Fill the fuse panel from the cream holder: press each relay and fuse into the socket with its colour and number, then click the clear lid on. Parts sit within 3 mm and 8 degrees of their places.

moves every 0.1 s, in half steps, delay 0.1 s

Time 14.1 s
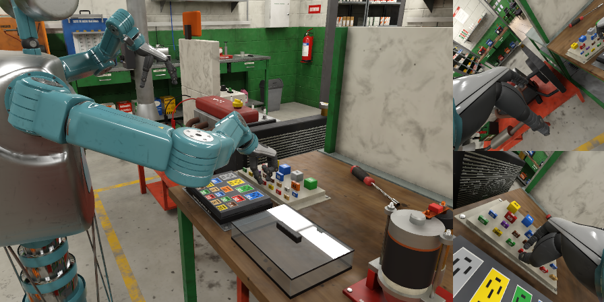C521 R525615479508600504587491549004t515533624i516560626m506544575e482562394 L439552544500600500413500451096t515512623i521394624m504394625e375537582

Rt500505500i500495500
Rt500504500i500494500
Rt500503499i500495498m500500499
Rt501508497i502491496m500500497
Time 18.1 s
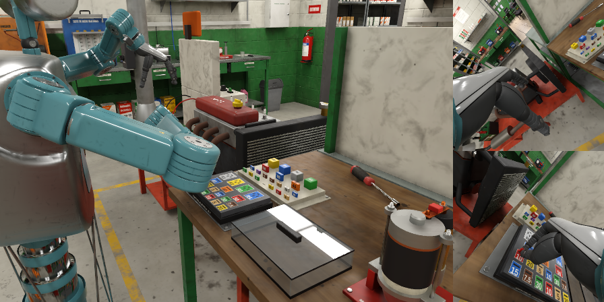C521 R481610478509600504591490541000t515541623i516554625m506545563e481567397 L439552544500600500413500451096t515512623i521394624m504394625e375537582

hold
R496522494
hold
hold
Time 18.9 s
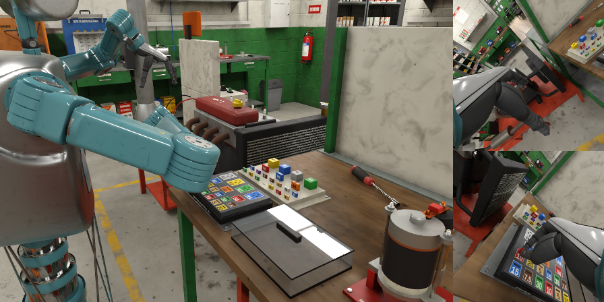C521 R481610478508600504591491541000t515540623i517555626m506545562e481567397 L439553544500600500413500451096t515512623i521394624m504394625e375537582

Rt500498500i499501500
Rt500498500i499501500
R500498500500498500500t500497499i499503499
R500490500i500503499
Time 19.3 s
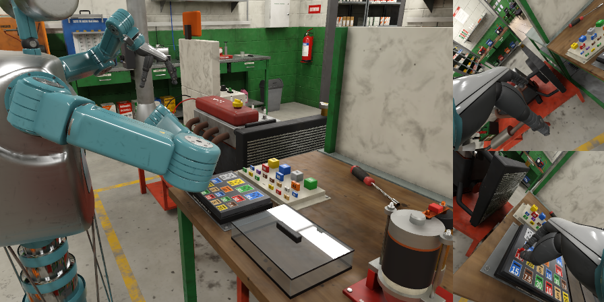C521 R481610478508600503591491541000t514538624i516557626m506545562e481567397 L439552544500600500413500451096t515512623i521394624m504394625e375537582

R504472500500496500500t500498500
R512454505500496500500m500500502
R535450517500496500500t501498501m500499507
R560456530500496500500t501498501m500500506
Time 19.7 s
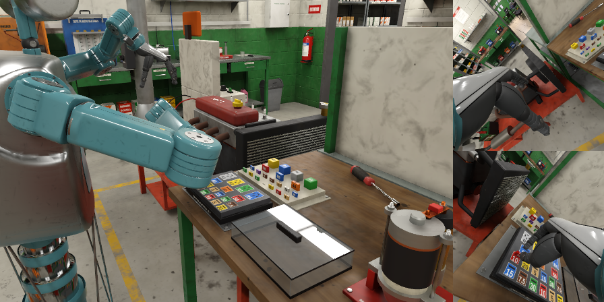C521 R482605478508600504590491544002t514535623i516560625m507545563e482563397 L439552544500600500413500451096t515512623i521394624m504394625e375537582

R577472538500496500500m500498506
R585488540500496500500m500498504
R589500541500496500500m500500505
R587508543502496500500
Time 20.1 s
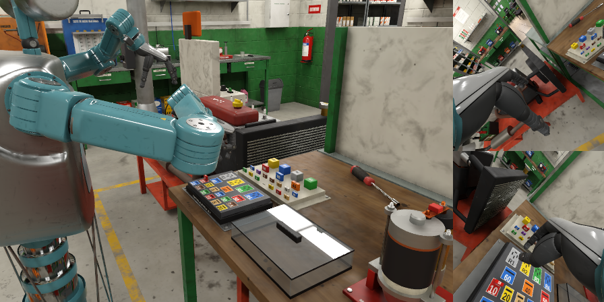C521 R497598486507600503588492546003t515533624i516560625m507543570e484558400 L439552544500600500413500451096t515512623i521394624m504394625e375537582

R577530538502496498500m500501502
R566550531500496498500
R543564519
R519566509
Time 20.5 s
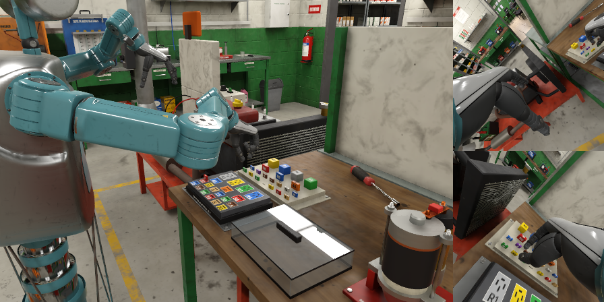C521 R513602493507600504587492548004t515533624i516560625m507544574e484559406 L439552544500600500413500451096t515512623i521394624m504394625e375537582

R504552502
R500532498
R500516498
hold
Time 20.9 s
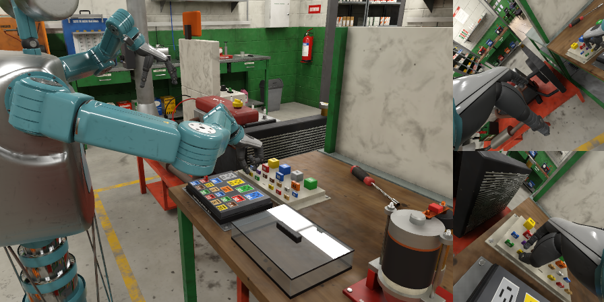C521 R517614495507600504587492549004t515533624i516560625m507543574e482563408 L439552544500600500413500451096t515512623i521394624m504394625e375537582

hold
hold
Rt500504500i500497500
hold
Rt500504500i500497500
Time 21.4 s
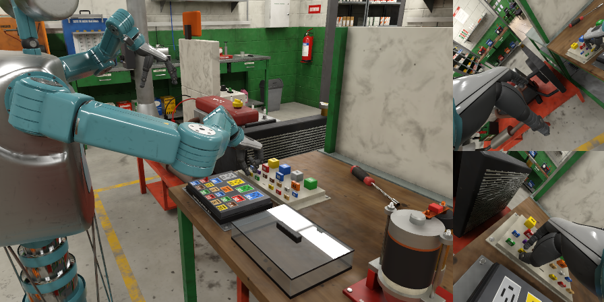C521 R517615495508600504587492549003t515534624i516560625m507543574e482564408 L439552544500600500413500451096t515512623i521394624m504394625e375537582

Rt500504500i500497500
Rt500504500i500497500
Rt500504500i501496500
Rt500503499i500497499
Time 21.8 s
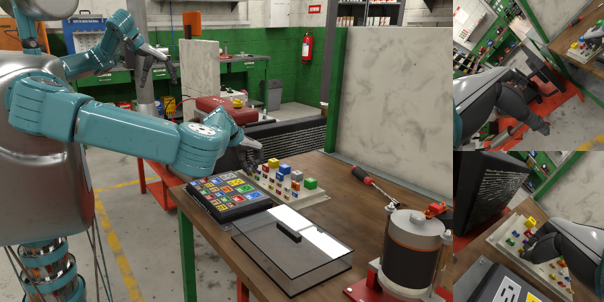C521 R517615495508600504587492549000t515538624i516557625m507543574e482564408 L439552544500600500413500451096t515512623i521394624m504394625e375537582

Rt501508497i502492497m500500497
Rt501512495i502488495
Rm500500497
Rt501512496i502488496m500500497
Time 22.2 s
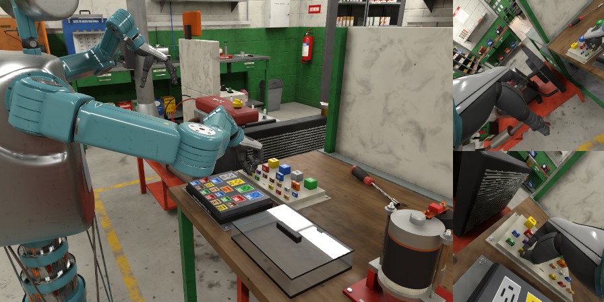C521 R517615495508600504587492549000t515540624i516555625m507544571e482564408 L439552544500600500413500451096t515512623i521394624m504394625e375537582

Rm500500497
R500496502m500500497
R500490502m500500497
R500484500
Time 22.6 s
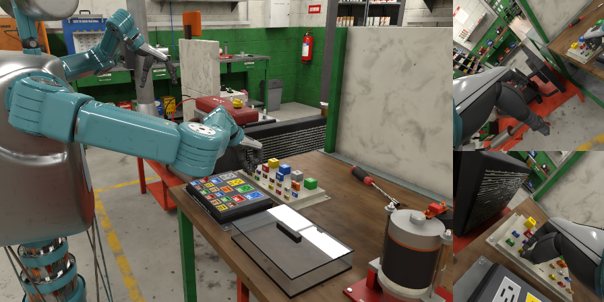C521 R517615495508600504587492549000t515540624i517555625m507544568e482564408 L439552544500600500413500451096t515512623i521394624m504394625e375537582

R500480498i501488495m500500497
R496472496
R489458491500502500500
R470458478500504500500t502513496i502489496m500501498
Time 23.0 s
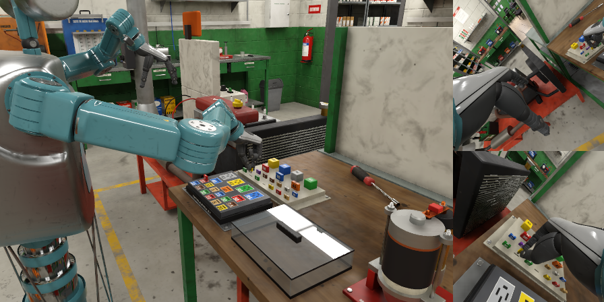C521 R516609494508600504587491549000t515539624i516554625m507544565e483562407 L439552544500600500413500451096t515512623i521394624m504394625e375537582

R447470460500504500500
R432484447500504500500
R426494440500506500500
R424502440500506502500
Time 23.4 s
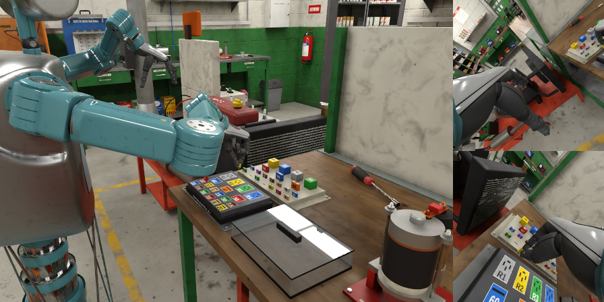C521 R504603485508600504588491546000t515540624i516555625m507545563e483559400 L439552544500600500413500451096t515512623i521394624m504394625e375537582

R424504442500504502500
R432506447498504502500
R443512456498506502500
R460518471
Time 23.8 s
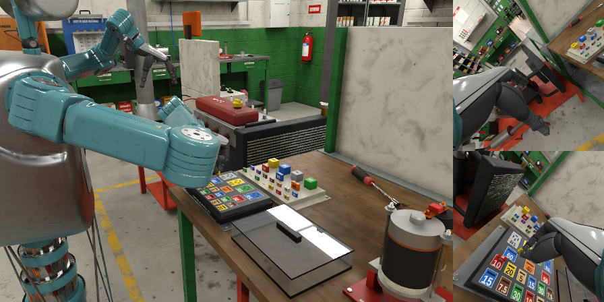C521 R489604473508600504590491543000t515540624i516555625m507545563e482561390 L439552544500600500413500451096t515512623i521394624m504394625e375537582

R483522487
R496522496
R500518500
R500514502500500500500
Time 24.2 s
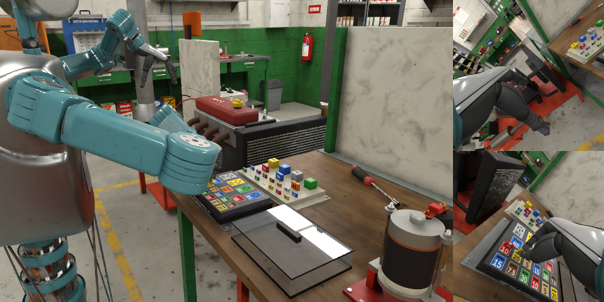C521 R486608471508600503591492541000t515540624i516555625m507545563e480563388 L439552544500600500413500451096t515512623i521394624m504394625e375537582

R500510502
R500510500t503512495i502488495
hold
hold
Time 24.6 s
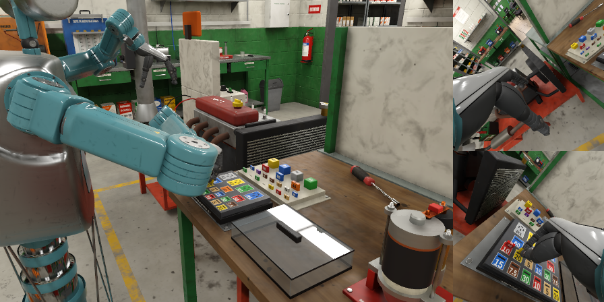C521 R486609471508600504591491541000t515541624i516556626m507545563e480564388 L439552544500600500413500451096t515512623i521394624m504394625e375537582

Rt503510497
hold
R498502500
R498494500
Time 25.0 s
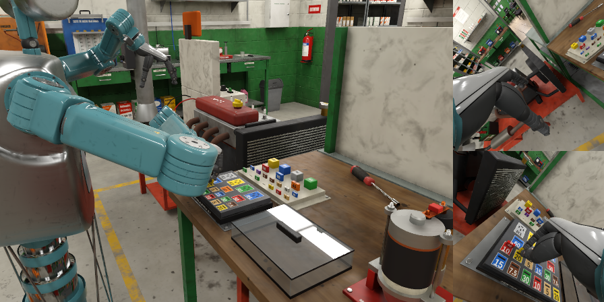C521 R486609471508600504591491541000t515541624i516556625m507545563e480564388 L439552544500600500413500451096t515512623i521394624m504394625e375537582

R498492500
R498494500
R498500500
R500508500
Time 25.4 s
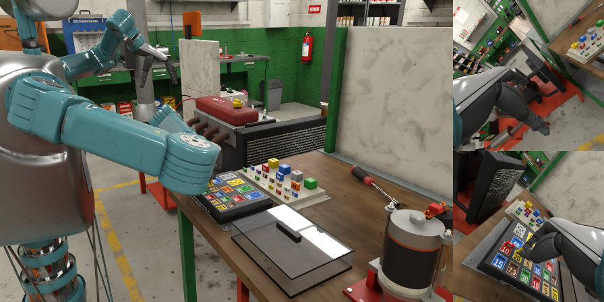C521 R485608471508600503591492541000t515540624i516555625m507545563e480563388 L439552544500600500413500451096t515512623i521394624m504394625e375537582

R500512500
R500510500
R500510500
hold
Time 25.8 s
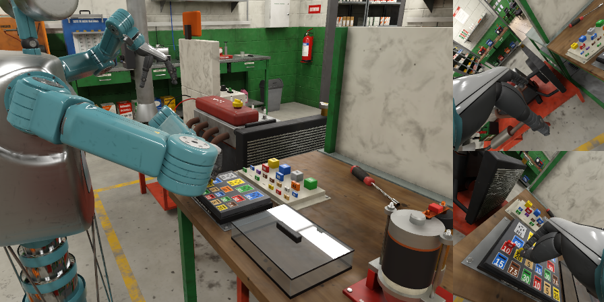C521 R485609471508600504591491541000t515540624i516556625m507545563e480564388 L439552544500600500413500451096t515512623i521394624m504394625e375537582

hold
R498508498
hold
Rt504518492i504478490m500500501
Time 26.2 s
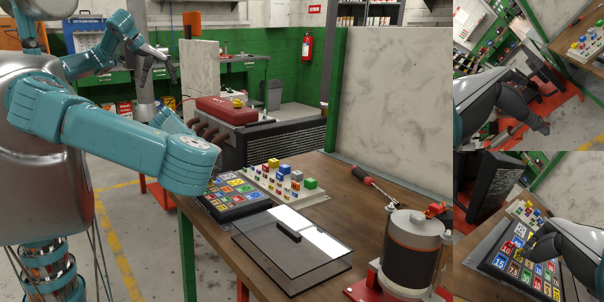C521 R485609471508600504591491541000t515541624i516556625m507545563e480564388 L439552544500600500413500451096t515512623i521394624m504394625e375537582

R498508498t505529484i506468482
R498510498t505530484i507467481
R498514498i507466480m500500499
R502508500t505526485i506472483
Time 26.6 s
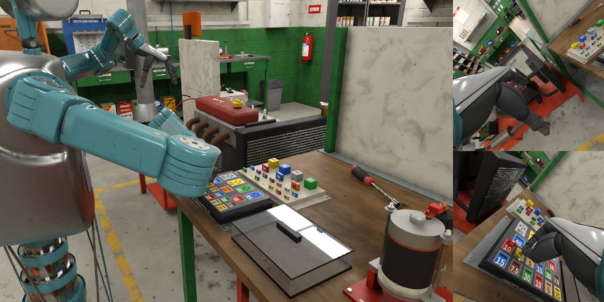C521 R485611471508600503591492542000t514547622i517551624m507545564e480564388 L439552544500600500413500451096t515512623i521394624m504394625e375537582

R500506500t506526485
R500506498t503496503i499501502m499499511
R498506498
R498506498i500498501
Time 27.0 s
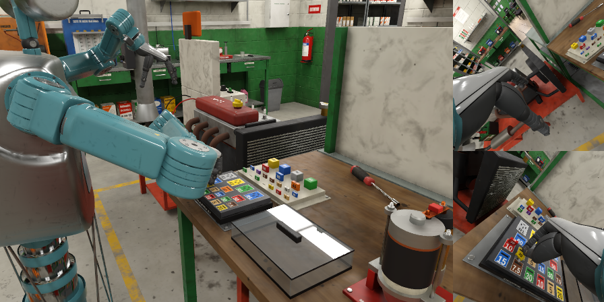C521 R485612470508600503591492542000t511546622i517552625m507544565e480565388 L439552544500600500413500451096t515512623i521394624m504394625e375537582

Rt505512496i503485494m500500502
R498510498t506524489i506471486m500500497
R498512498t507530484i506467481
Rt505509497i501490496m500500497
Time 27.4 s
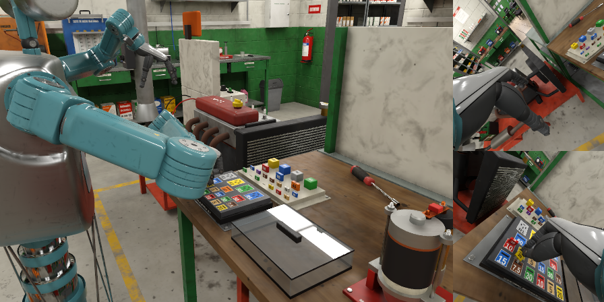C521 R485612471508600504590491542000t510545623i517550625m506544572e480565387 L439552544500600500413500451096t515512623i521394624m504394625e375537582

Rt510532483i507467480m500500497
Rt510525488i505475485
R500500500500500500500t510520492i504480489m500500497
Rt507490505i498513505
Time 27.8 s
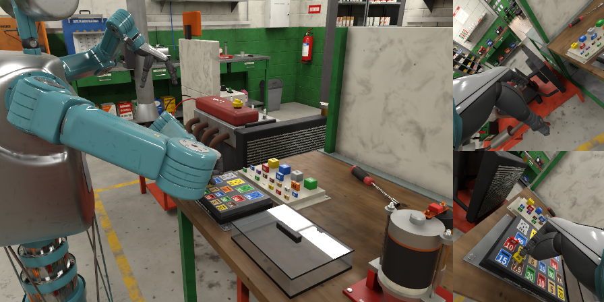C521 R485613470508600504591491541000t509554620i519537620m506545569e479565387 L439552544500600500413500451096t515512623i521394624m504394625e375537582

Rm500499501
Rm500499503
Rt510519490i504483490m500499500
Rt510521489i504482489m500500498
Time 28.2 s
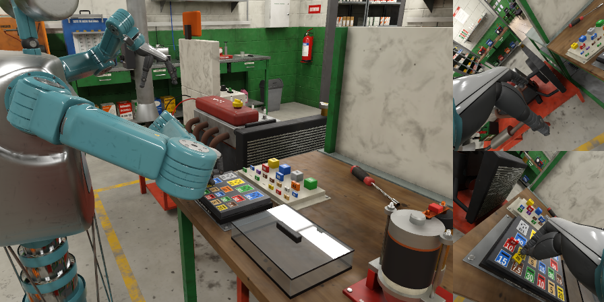C521 R485612471508600504591491541000t508550622i518542622m506544570e479565387 L439552544500600500413500451096t515512623i521394624m504394625e375537582

R502488502t509515493i502488493
R506470506t507498500i499506501m500499501
R524468528t507483504i497520505m500499504
R548480558t506480505i496523506
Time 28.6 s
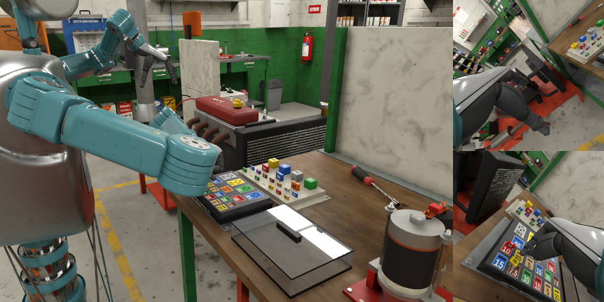C521 R486609472508600504591491541000t509552620i519538619m506544570e480564388 L439552544500600500413500451096t515512623i521394624m504394625e375537582

R561492575500496500500m500499504
R564498579500494500500t507484505
R565500577500492500500
R565502577500492500500
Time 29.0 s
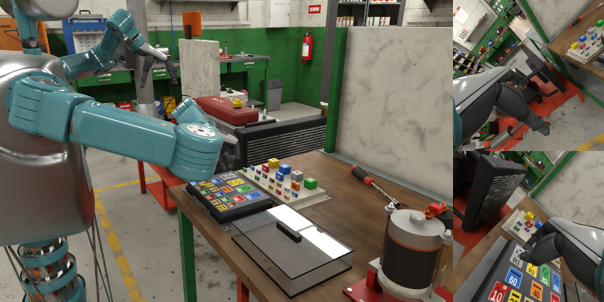C521 R499607487507600503589492544002t514534624i516559625m506543574e483562400 L439552544500600500413500451096t515512623i521394624m504394625e375537582

R559506571502492498500
R550512560502494498500
R535518539500496498500
R517522519
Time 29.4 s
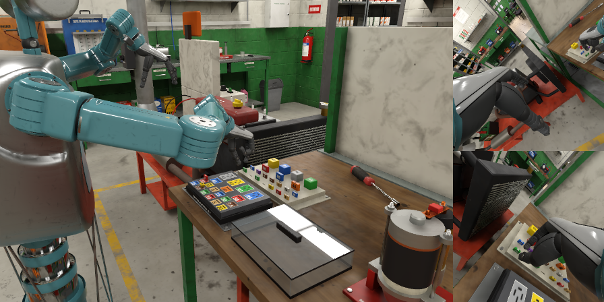C521 R511609501507600504587492548003t515533625i516560626m506543574e483561412 L439552544500600500413500451096t515512623i521394624m504394625e375537582

R506518506
hold
hold
hold
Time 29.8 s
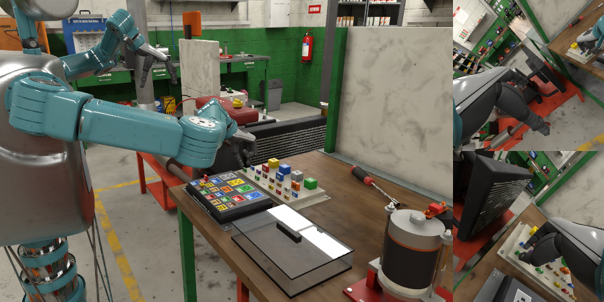C521 R512611503508600504587491549003t515533625i516560626m506543574e482562415 L439552544500600500413500451096t515512623i521394624m504394625e375537582

R500508498
R500514498
R500518500
R500516500
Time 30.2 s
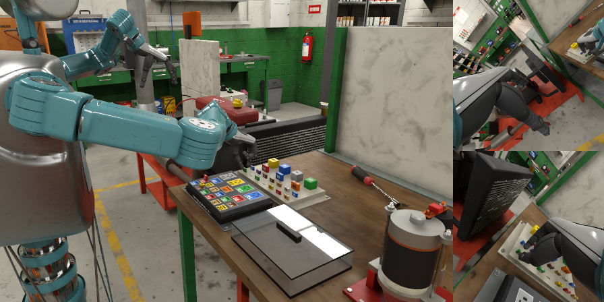C521 R512613502508600504587491549003t515533625i516560626m506543574e482563415 L439552544500600500413500451096t515512623i521394624m504394625e375537582

R500510500
hold
hold
Rt500504500i500497500
Rt500506500i501495500
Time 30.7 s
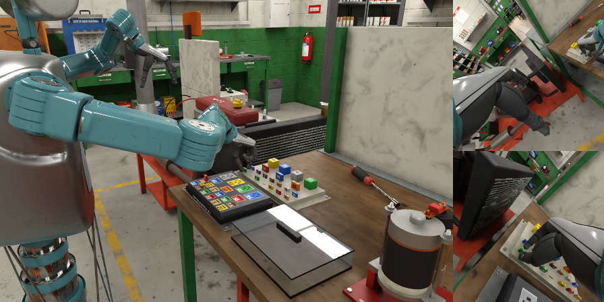C521 R512615503508600504587491549003t515533625i516560626m506543574e482564415 L439552544500600500413500451096t515512623i521394624m504394625e375537582

Rt500506500i501494500
Rt500506500i501494500
Rt500502499i500498499
Rt501506497i501493497m500500499
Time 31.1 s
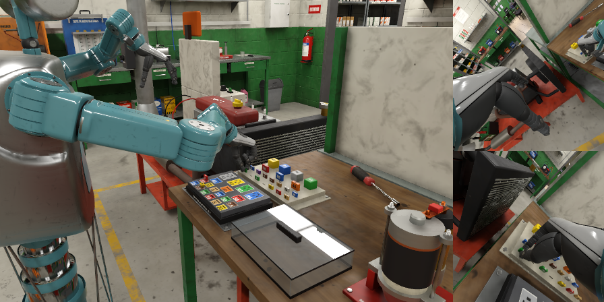C521 R512615503508600504587491549000t515538625i516556626m506543574e482564415 L439552544500600500413500451096t515512623i521394624m504394625e375537582

Rt501511495i502489495m500500497
R500494500t501514495i502487495
R500486500m500500497
R500480500m501500497
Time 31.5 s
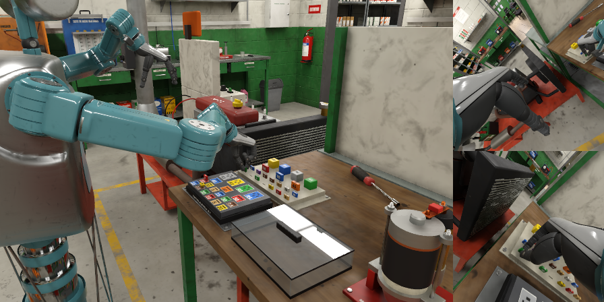C521 R512614503508600504587491549000t515539624i516554625m506543572e482564415 L439552544500600500413500451096t515512623i521394624m504394625e375537582

R500478498m501500497
R497466488t502512496m500500497
R494454473
R486462443500502500500m500500497
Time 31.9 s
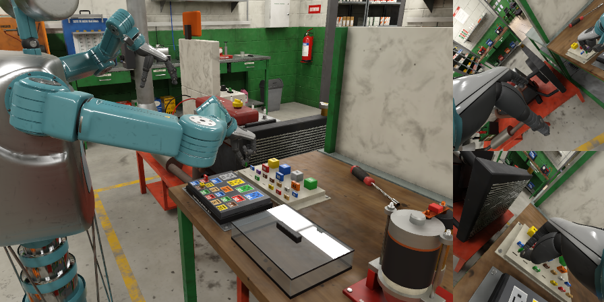C521 R512608501508600504587491549000t515539624i516555625m506543568e483561414 L439552544500600500413500451096t515512623i521394624m504394625e375537582

R476480414500504502500
R473492402500506502500m500500497
R473498400500506500500
R473502400500504500500
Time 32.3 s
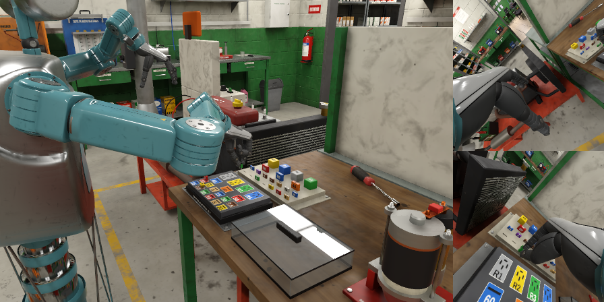C521 R508604485508600504588491546000t515539624i516554625m507544566e483558398 L439552544500600500413500451096t515512623i521394624m504394625e375537582

R473502400500504502500m500501498
R473502400498504502500
R473502402498506502500
R476508414
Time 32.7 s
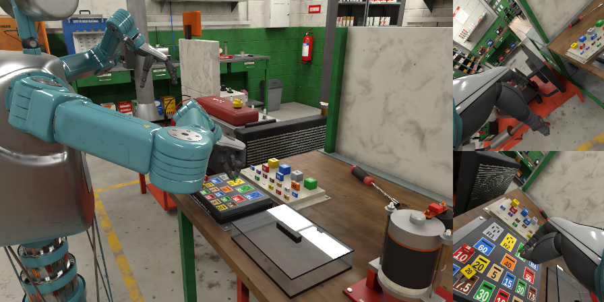C521 R501604461508600504590491543000t515539624i516554625m506545563e479557377 L439552544500600500413500451096t515512623i521394624m504394625e375537582

R481512430500504500500
R489520459
R497524488
R500522500
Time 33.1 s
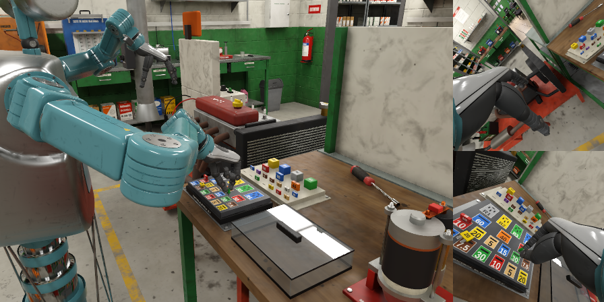C521 R498607449508600504591491541000t515539624i516554625m506545563e472554363 L439552544500600500413500451096t515512623i521394624m504394625e375537582

R500516502
R500512500
R500510500
hold
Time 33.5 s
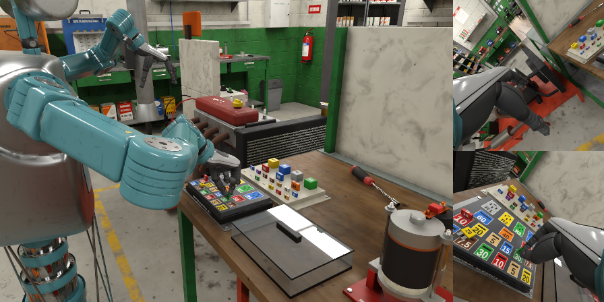C521 R498609449508600504591491541000t515539624i516554625m506545563e471556364 L439552544500600500413500451096t515512623i521394624m504394625e375537582

hold
hold
Rt503521491i504480490m500500501
R500508500t505531484i507469483
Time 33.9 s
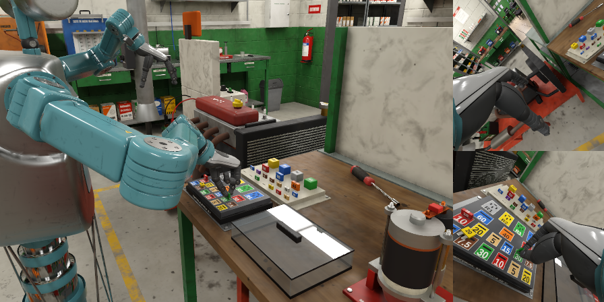C521 R498610449508600504591491541000t515539624i516554625m506545563e471556364 L439552544500600500413500451096t515512623i521394624m504394625e375537582

R500510498t505533482i507468481
R498512498m500500499
R498514496t505532483
R498516496
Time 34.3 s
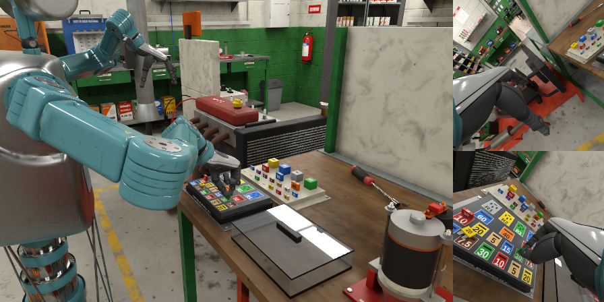C521 R498610449509600504591490541000t515541623i516554625m506545563e471556364 L439552544500600500413500451096t515512623i521394624m504394625e375537582

R498518496
R498520496
R496522496
R496522496
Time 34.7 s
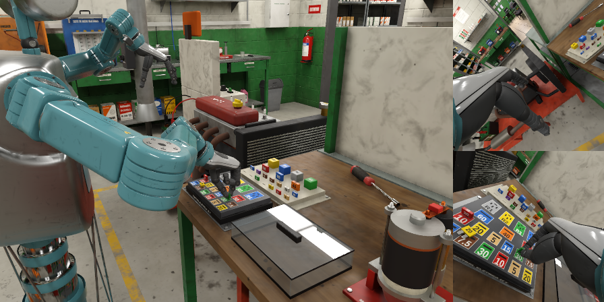C521 R498610449509599505591490541000t514541623i516554625m506545563e471556363 L439552544500600500413500451096t515512623i521394624m504394625e375537582

R496522496
R496524496
hold
hold
R498512498t504524489i505474487
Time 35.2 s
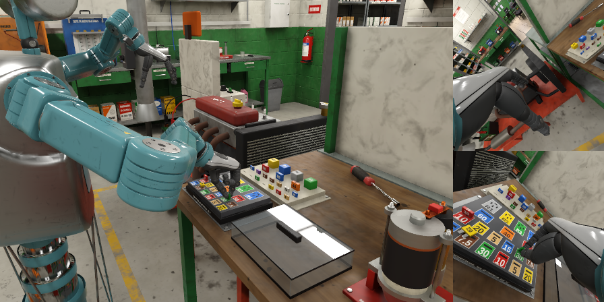C521 R498611449510599505591489541000t514542623i516555625m506545563e471556363 L438552544500600500413500451096t515512623i521394624m504394625e375537582

R500502500t501508497i502491497
R500502500t500499500i500501500
Rt500499500
R500502500t500498500i499501500
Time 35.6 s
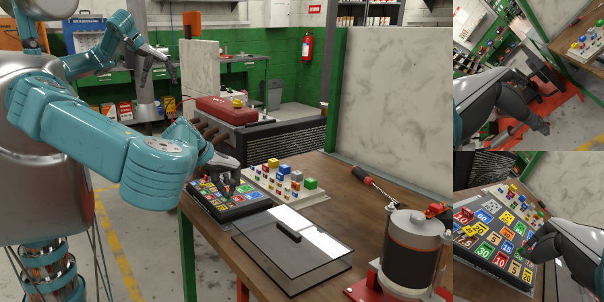C521 R498610449508600504591491541000t515540623i517556626m506545563e471556363 L439552544500600500413500451096t515512623i521394624m504394625e375537582

Rt500498500i499501500
R500498500t500497500i499503500
R500490500i500503499
R500474502t500497500m500500502
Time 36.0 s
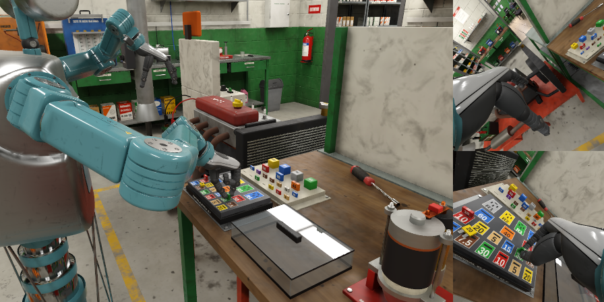C521 R497611449508600504591491541000t514538623i516558626m506545563e471556364 L439552544500600500413500451096t515512623i521394624m504394625e375537582

R496462504i500501500
R491462509t501498501m500499507
R489470515t501498501m500499504
R489484511m500498505
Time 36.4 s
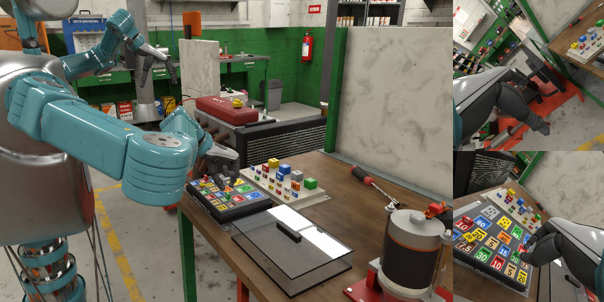C521 R497604450508600504591491541003t514535624i516561625m507544566e472554364 L439552544500600500413500451096t515512623i521394624m504394625e375537582

Rm500499504
R500500500
hold
Rm500501502
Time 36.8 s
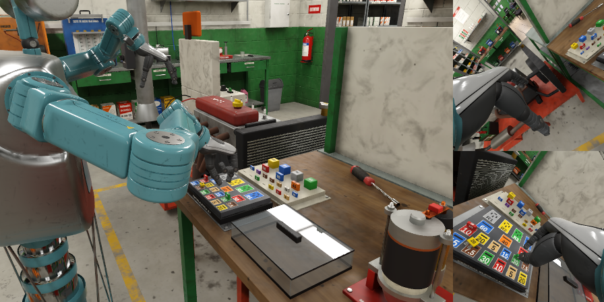C521 R495602451508600504591491541003t515533624i516560625m507542572e473554366 L439552544500600500413500451096t515512623i521394624m504394625e375537582

hold
Rt500498500i499503500
Rt500489502i499514502
Rt500473502i499529502
Rt500462500i499538499
